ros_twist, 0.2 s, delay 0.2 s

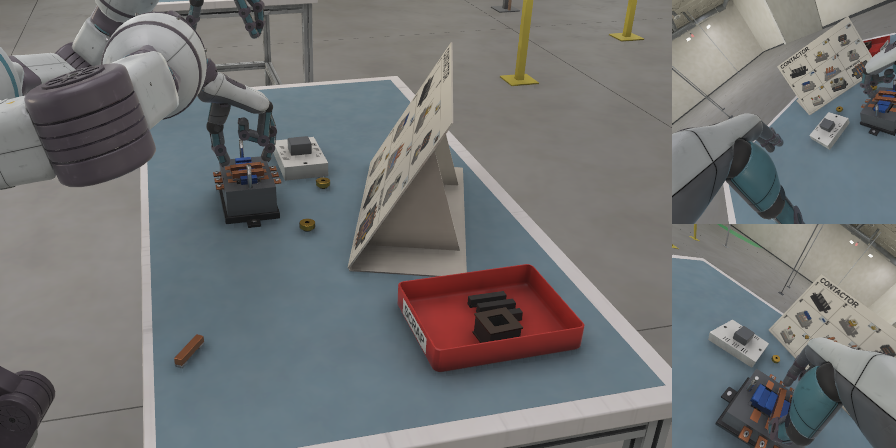R 595 288 101, 0 1 -100, 92 39 1, 37, tips 21 18 153, 21 95 155, 9 56 79. L 465 627 240, 0 0 -100, -100 0 0, 119, tips 21 14 152, 30 -130 154, 6 -130 154. Base. Camera 949 -972 676, -13 86 -49, 99 15 0

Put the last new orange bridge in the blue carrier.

right_twist: {linear: {x: 0.008, y: -0.125, z: 0.048}, angular: {x: 0.00, y: -0.01, z: 0.24}}
right_gripper: {position: 0.044}
right_thumb: {thumb_x: 0.000, thumb_y: 0.005, thumb_z: 0.000}
right_index: {index_x: 0.000, index_y: 0.000, index_z: 0.000}
right_middle: {middle_x: 0.000, middle_y: 0.003, middle_z: 0.013}
left_twist: {linear: {x: 0.000, y: 0.000, z: 0.000}, angular: {x: 0.00, y: 0.00, z: 0.00}}
left_gripper: {position: 0.119}
left_thumb: {thumb_x: 0.000, thumb_y: 0.000, thumb_z: 0.000}
left_index: {index_x: 0.000, index_y: 0.000, index_z: 0.000}
left_middle: {middle_x: 0.000, middle_y: 0.000, middle_z: 0.000}
cmd_vel: {linear: {x: 0.000, y: 0.000}, angular: {z: 0.00}}
